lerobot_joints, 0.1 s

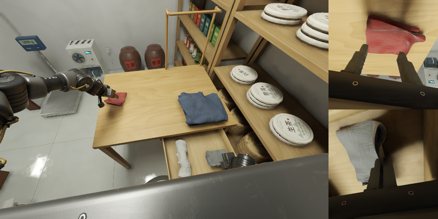R joints -30 13 26 116 -68 -61 144, 228 -380 723, 23 0 -97, -97 0 -23, 3. L joints 86 26 -121 67 -33 -4 -62, 717 254 889, 45 -15 -88, 31 95 0, 56. Torso joints 817. Base. Head -9 54. Camera 122 -11 1503, 58 -9 -81, -15 -99 0
{"right_j1.pos": -29.7, "right_j2.pos": 12.7, "right_j3.pos": 26.0, "right_j4.pos": 115.9, "right_j5.pos": -68.5, "right_j6.pos": -61.4, "right_j7.pos": 144.1, "right_grip.pos": 3, "left_j1.pos": 85.8, "left_j2.pos": 26.1, "left_j3.pos": -121.3, "left_j4.pos": 67.3, "left_j5.pos": -32.7, "left_j6.pos": -4.4, "left_j7.pos": -62.3, "left_grip.pos": 51, "t1.pos": 817.4, "forward.pos": 0.0, "left.pos": 0.0, "turn_left.pos": 0.0, "pan.pos": -8.5, "tilt.pos": 54.4}

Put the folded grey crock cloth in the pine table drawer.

{"right_j1.pos": -29.9, "right_j2.pos": 12.6, "right_j3.pos": 26.0, "right_j4.pos": 116.0, "right_j5.pos": -68.3, "right_j6.pos": -61.4, "right_j7.pos": 143.9, "right_grip.pos": 17, "left_j1.pos": 85.8, "left_j2.pos": 26.1, "left_j3.pos": -121.3, "left_j4.pos": 67.3, "left_j5.pos": -32.7, "left_j6.pos": -4.4, "left_j7.pos": -62.3, "left_grip.pos": 51, "t1.pos": 817.4, "forward.pos": 0.0, "left.pos": 0.0, "turn_left.pos": 0.0, "pan.pos": -8.6, "tilt.pos": 54.3}
